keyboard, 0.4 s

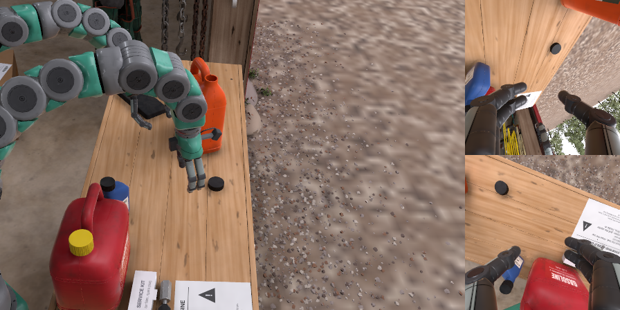R -19 873 922, 5 100 5, 42 3 -91, 69, tips 0 -43 145, 12 43 146, -12 43 147. L -121 886 1158, 54 76 -37, 84 -42 36, 49, tips 0 33 146, 12 -32 146, -12 -32 147. Camera 1990, 7 65 75, 99 -11 0

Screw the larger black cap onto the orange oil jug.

R> d40 f48 w88 i2 q14 l2 L> d22 r27 w91 i12 q8 l7
